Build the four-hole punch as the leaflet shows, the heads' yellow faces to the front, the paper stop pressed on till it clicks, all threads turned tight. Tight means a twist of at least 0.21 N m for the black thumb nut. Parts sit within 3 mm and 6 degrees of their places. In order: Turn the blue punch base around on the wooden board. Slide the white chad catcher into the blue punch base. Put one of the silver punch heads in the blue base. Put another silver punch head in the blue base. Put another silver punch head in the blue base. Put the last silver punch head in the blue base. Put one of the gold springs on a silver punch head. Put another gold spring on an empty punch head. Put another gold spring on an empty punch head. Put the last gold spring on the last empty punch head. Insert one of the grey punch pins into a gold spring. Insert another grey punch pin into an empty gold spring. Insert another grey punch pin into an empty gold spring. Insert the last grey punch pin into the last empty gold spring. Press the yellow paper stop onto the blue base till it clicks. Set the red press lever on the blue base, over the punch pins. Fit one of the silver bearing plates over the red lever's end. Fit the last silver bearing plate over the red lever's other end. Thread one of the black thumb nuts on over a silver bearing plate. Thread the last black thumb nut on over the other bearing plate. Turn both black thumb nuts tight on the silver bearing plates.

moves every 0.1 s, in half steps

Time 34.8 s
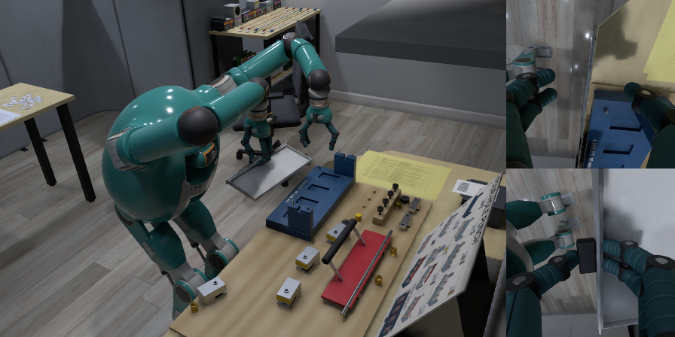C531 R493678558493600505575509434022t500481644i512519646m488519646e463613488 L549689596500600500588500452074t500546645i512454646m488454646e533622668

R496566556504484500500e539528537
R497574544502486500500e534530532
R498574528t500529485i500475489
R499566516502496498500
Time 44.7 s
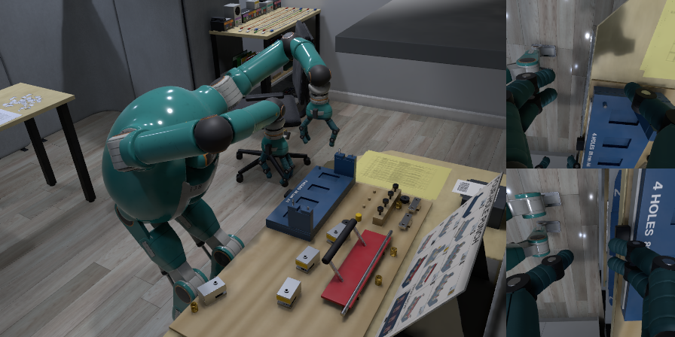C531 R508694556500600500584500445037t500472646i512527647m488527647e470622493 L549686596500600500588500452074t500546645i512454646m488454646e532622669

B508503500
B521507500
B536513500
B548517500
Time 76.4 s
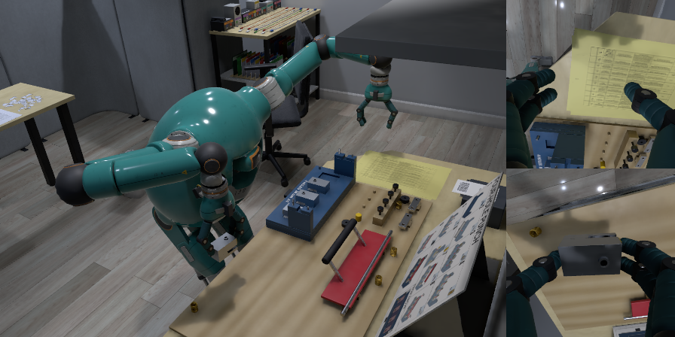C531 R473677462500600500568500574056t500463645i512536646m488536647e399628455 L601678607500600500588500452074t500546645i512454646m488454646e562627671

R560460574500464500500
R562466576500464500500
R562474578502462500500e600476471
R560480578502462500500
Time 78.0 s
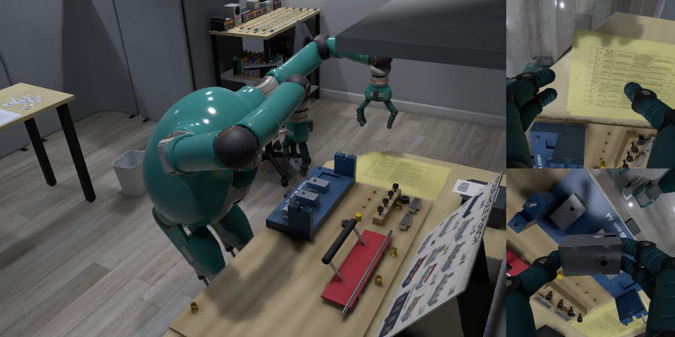C531 R524667528500600500463500593056t500463645i512536646m488536647e487616463 L601678608500600500588500452074t500546645i512454646m488454646e562627671

R560508578500464498500e575508567
R560512578500462500500e571512571
R560518578500462500500e565518571
R558524576500464498500e557518572
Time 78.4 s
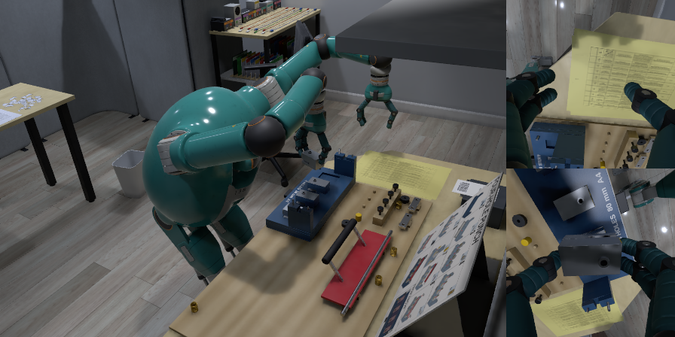C531 R537670544499600500438500579056t500463645i512536646m488536647e503618479 L601678608500600500588500452074t500546645i512454646m488454646e562627671

R556536574502464498500e553526572
R553544570502466500500e547530571
R546562559500470500500e540542559
R538572547500476498500e531544546
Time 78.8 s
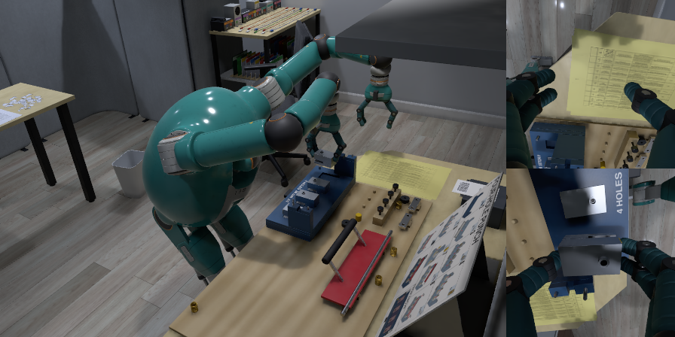C531 R549680559499600500421500561056t500463645i512536646m488536647e513625494 L601678608500600500588500452074t500546645i512454646m488454646e562627671

R522572528500486498500e520540525
R511558513502494498500e513532509
R502534502e504518498
hold
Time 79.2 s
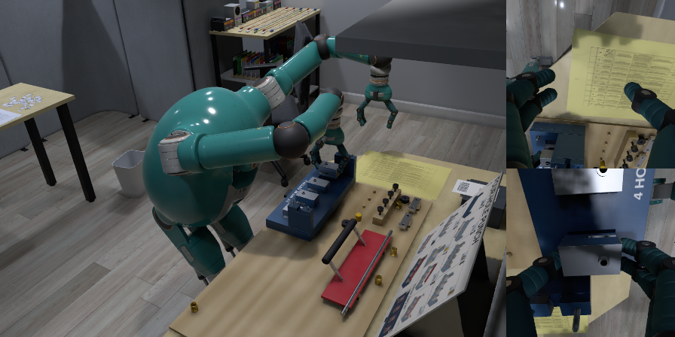C531 R552693563500600500417500555056t500463645i512536646m488536647e517632497 L601678607500600500588500452074t500546645i512454646m488454646e562627671

R498500500500500500500
hold
hold
R500502500
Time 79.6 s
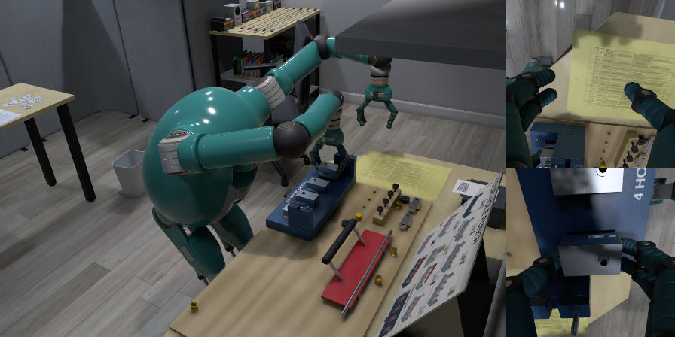C531 R552693563500600500417500555056t500463645i512536646m488536647e517632497 L601678608500600500588500452074t500546645i512454646m488454646e562627671

R498506502
R498508502
R500508502
R500508500
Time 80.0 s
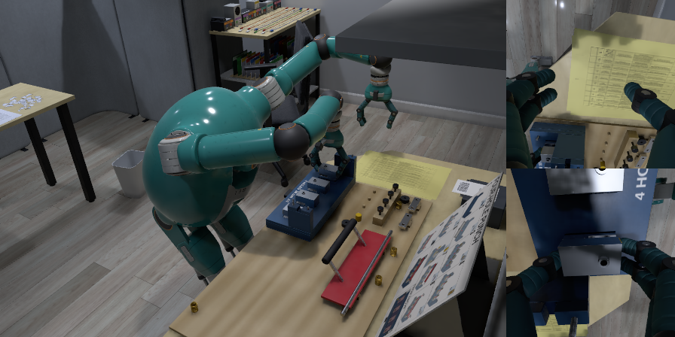C531 R552695564500600500417500555056t500463645i512536646m488536647e517633497 L601678608500600500588500452074t500546645i512454646m488454646e562627671

R500510500
R500510500
R500508500
hold
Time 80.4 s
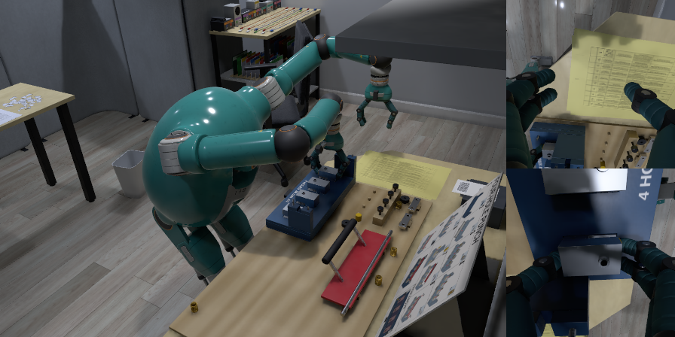C531 R552697564500600500417500555056t500463645i512536646m488536647e517635497 L601678607500600500588500452074t500546645i512454646m488454646e562627671

hold
R500504498t500513498i500489499m500490499
Rt500501500i500499500m500499500
R500504500t500498500i500501500m500501500
R500506500t500497500i500503500m500503500
Rt500497500i500504500m500504500
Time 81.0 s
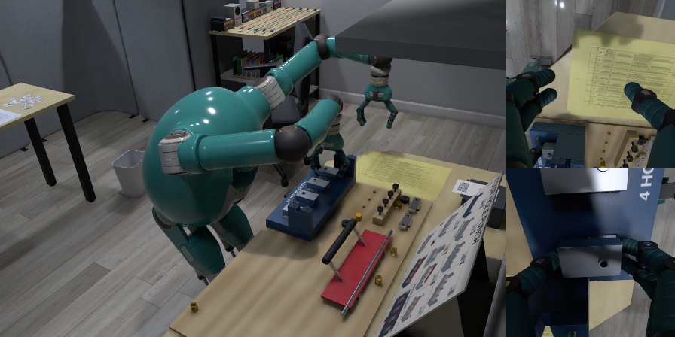C531 R552698564500600500417500555061t500460645i512539647m488539647e517635497 L601678608500600500588500452074t500546645i512454646m488454646e562627671

R500498500t500492500i500508500m500508500
R500480500t500493500m500506500
R500464500t500495500i500504500
R500460500
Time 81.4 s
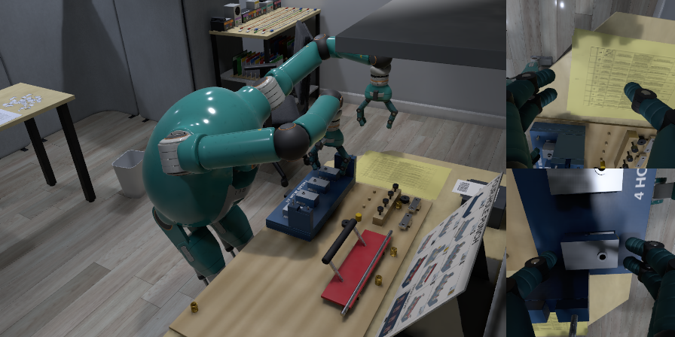C531 R552693564500600500417500555074t500454645i512545647m488545647e517633497 L601678608500600500588500452074t500546645i512454646m488454646e562627671

R500464500
R500478500
R500492500
hold
hold
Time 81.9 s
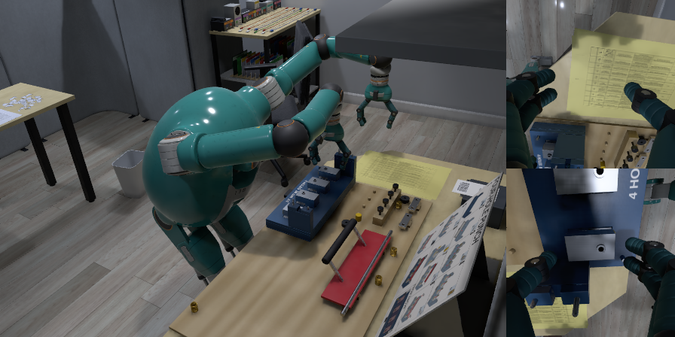C531 R552689564500600500417500555074t500454645i512545647m488545647e516631497 L601678608500600500588500452074t500546645i512454646m488454646e562627671

R501478488500506500500t500509500i500492500m500492500
R504460472500514500500t500513500i500488500m500488500e487474481
R508458441500528500500i500488500m500488500e477470460
R510472413500540500500t500512500i500488500m500488500e470478440
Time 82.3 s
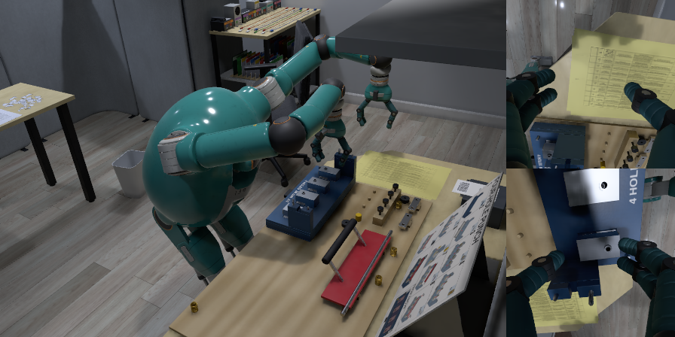C531 R552683557500600500423500564055t500464645i512536647m488536647e514627493 L601678608500600500588500452074t500546645i512454646m488454646e562627671

R513484397500548500500t500512500i500488500m500488500
R512496395500550500500t500502500i500499500m500499500
R512500395500550500500t500507499i500494499m500494499
R512500395498550500500t500503500i500497500m500496500
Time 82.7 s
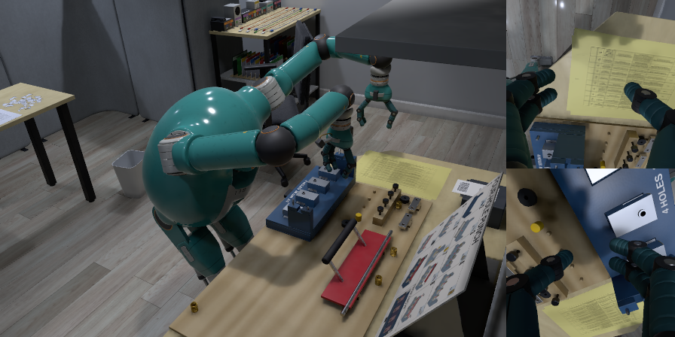C531 R555681535501600501451500587040t500472645i512529647m488528647e506626478 L601678608500600500588500452074t500546645i512454646m488454646e562627671

R512500395498550502500i500495500
R512500395500550502500t500503500i500496500m500496500e463496455
R512500395500550500500t500508498i500494498m500494498
R513500397498550498500t500501500i500498500m500498500
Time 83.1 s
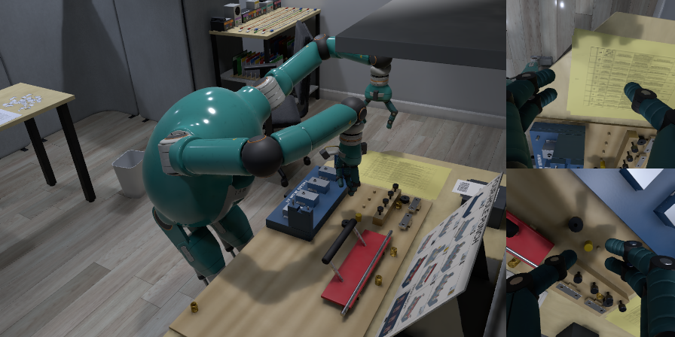C531 R558680513500600501487499599028t500477645i512523646m488522646e498626468 L601678608500600500588500452074t500546645i512454646m488454646e562627671

R512502395498550500500t500506499i500495499m500494499
R512500395500550500500t500497501i500501501m500501501
R512500395500550500500
R513502397498550500500e481500483
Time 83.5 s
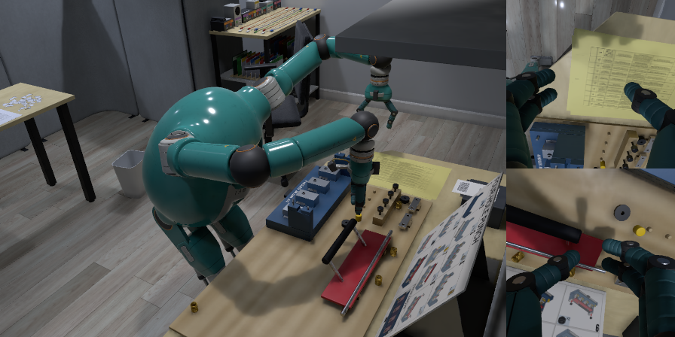C531 R561680490500600501524499597025t500479645i512521646m488520646e491628461 L601678607500600500588500452074t500546645i512454646m488454646e562627671

R513506397498550500500e487504487
R513510397498550500500e487506489
R511520397500548500500
R511528401500546500500
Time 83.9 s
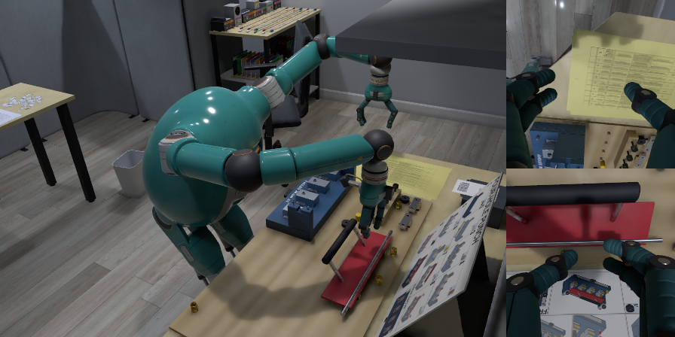C531 R563683468500600500557500582027t500477645i512522646m488521647e489629459 L601678608500600500588500452074t500546645i512454646m488454646e562626671

R509546409498544500500
R511558425498538500500
R507562453498524500500
R502554478498510498500
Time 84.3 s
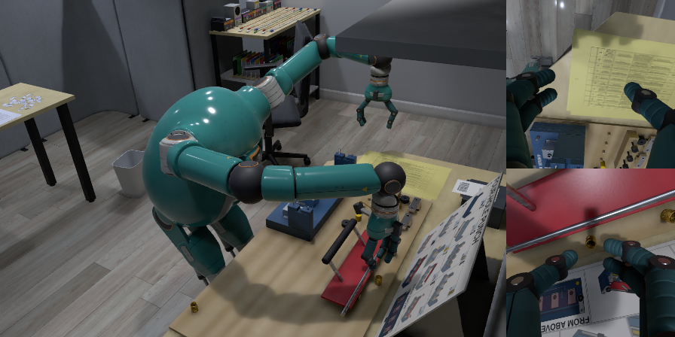C531 R565694452499600500577500564027t500477645i512522646m488521647e491637458 L601678607500600500588500452074t500546645i512454646m488454646e562626671

R501532492
hold
R500500500500500500500
hold
R500502500
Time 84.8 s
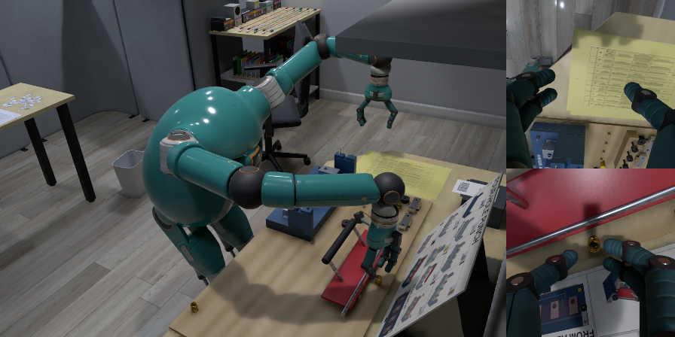C531 R565698451500600500578500562027t500477645i512522646m488521647e491639458 L601678608500600500588500452074t500546645i512454646m488454646e562626671

R502516502
R504532502
R502538500e506510502
R502532500e504506502
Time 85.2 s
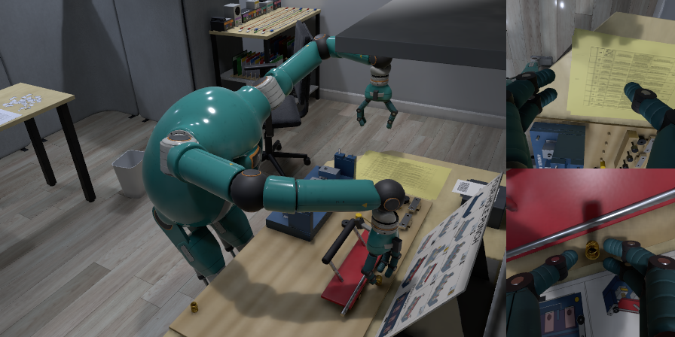C531 R566704451500600500578500562027t500477645i512522646m488521647e491641458 L601678608500600500588500452074t500546645i512454646m488454646e562626671

R500516502e504504500
Re502506498
R500500500
hold
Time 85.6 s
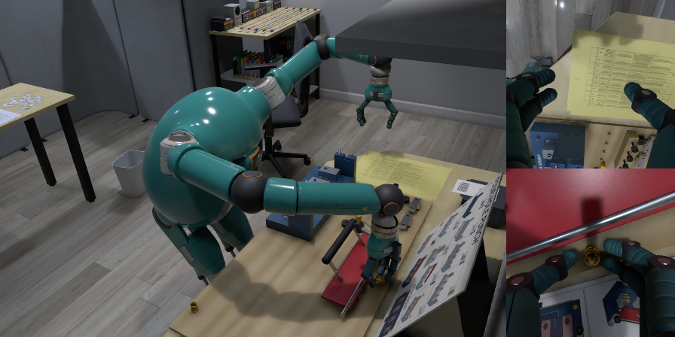C531 R566706451500600500578500563027t500477645i512522646m488521647e492642458 L601678608500600500588500452074t500546645i512454646m488454646e562627671

Rt500503500i500496500m500496500
Rt500504500m500495500
Rt500504500i500495500m500495500
Rt500504500i500495500m500495500
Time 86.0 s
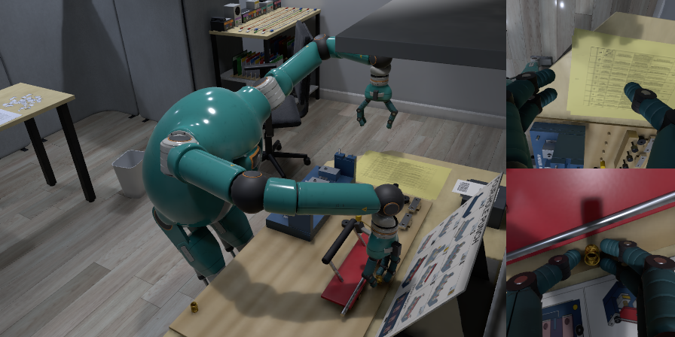C531 R566706451500600500578500563020t500481645i512518646m488517647e492642458 L601678608500600500588500452074t500546645i512454646m488454646e562627671

Rt500504500i500495500m500495500
Rt500504500i500495500m500495500
Rt500504500i500495500m500495500
Rt500504500i500495500m500495500
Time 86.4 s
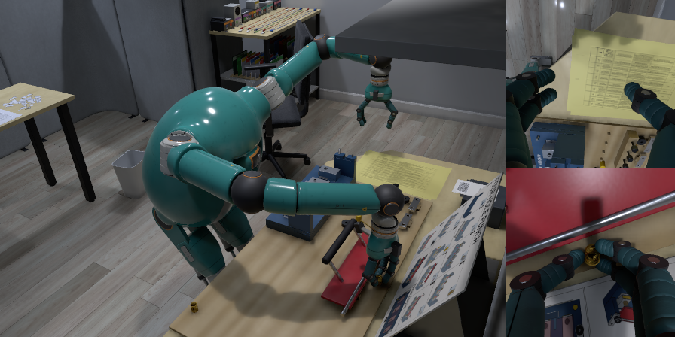C531 R566706451500600500578500563010t500485645i512513647m488512647e492642458 L601678608500600500588500452074t500546645i512454646m488454646e562627671

Rt500502500i500495500m500495500
Ri500499499m500499499
Rt500505498i500497498m500497498
Rt500508496i500495497m500495497
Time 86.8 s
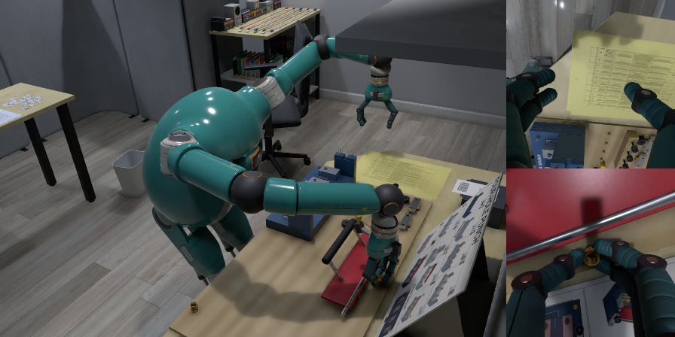C531 R566706451500600500578500563008t500486645i512511646m488511646e492642458 L601678608500600500588500452074t500546645i512454646m488454646e562627671

R500496500t500509496
R500472500i500494498m500494498
R500442500
R500418500
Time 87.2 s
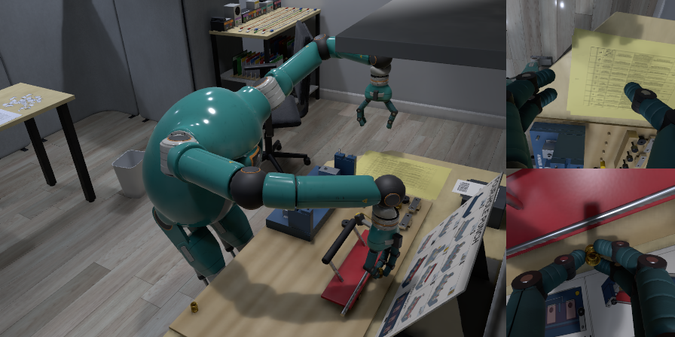C531 R566698451500600500578500563007t500487645i512511646m488510646e491639458 L601678607500600500588500452074t500546645i512454646m488454646e562627671

R500406502
R493402511e495448508 Le500500502
R480410526e482446501
R465426545
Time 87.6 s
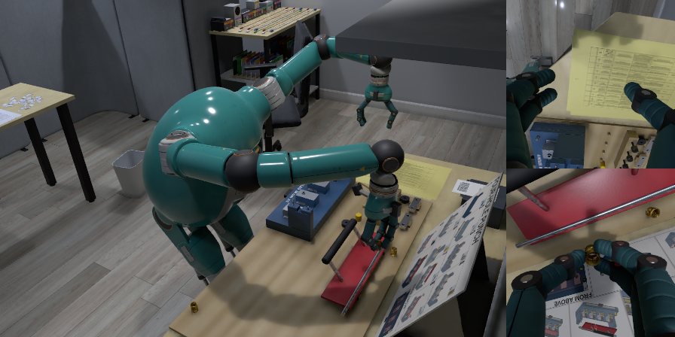C531 R563678455500600500578500563007t500487645i512511646m488510646e489629459 L601678608500600500588500452074t500546645i512454646m488454646e562627671

R452446560
R445460570
R441472576
R440484579e457476485
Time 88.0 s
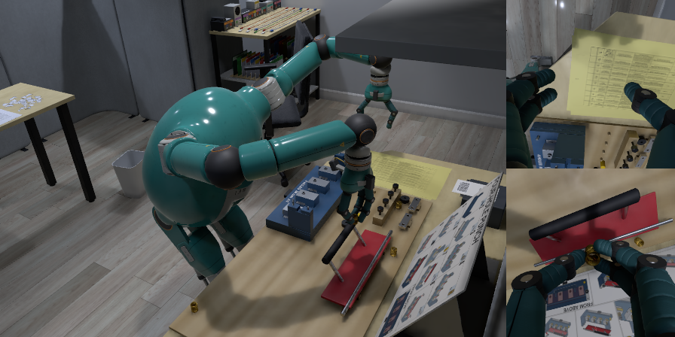C531 R551670470500600499578500563007t500487645i512511646m488510646e479623455 L601678607500600500588500452074t500546645i512454646m488454646e562627671

R440490579e465476490
R440494579e467484490
R440498581e473484494
R440500581
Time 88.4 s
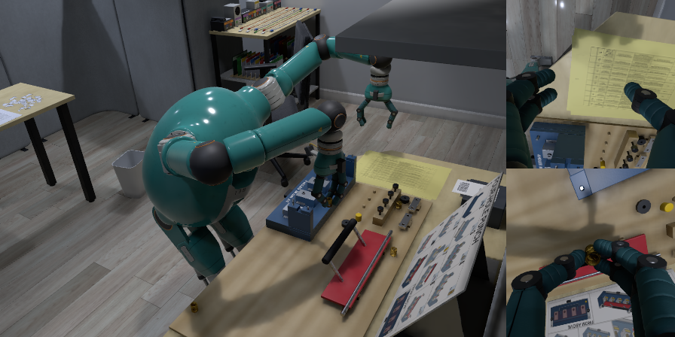C531 R537669487500600499578500562007t500487645i512511646m488510646e472619453 L601678607500600500588500452074t500546645i512454646m488454646e562627671

R440498581
R438502579
R440506579502500500500
R442516578e498486506
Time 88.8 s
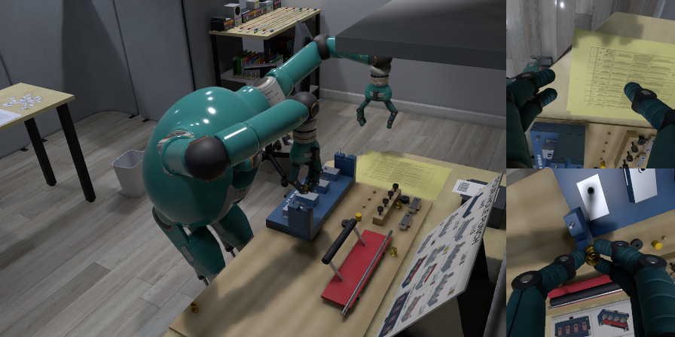C531 R524671504500600500578500562007t500487645i512511646m488510646e470616453 L601678607500600500588500452074t500546645i512454646m488454646e562627671

R445528572e507488510
R458550553e514504505
R476566532e518518499
R489570515
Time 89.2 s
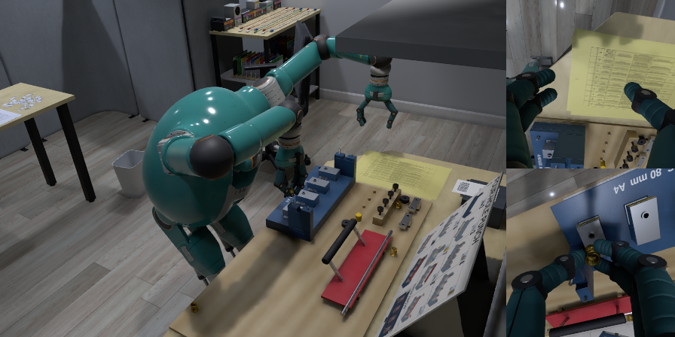C531 R516682514500600500578500562007t500487645i512511646m488510646e472616454 L601678608500600500588500452074t500546645i512454646m488454646e562627671

R496560504
R500534500
R500512500
hold
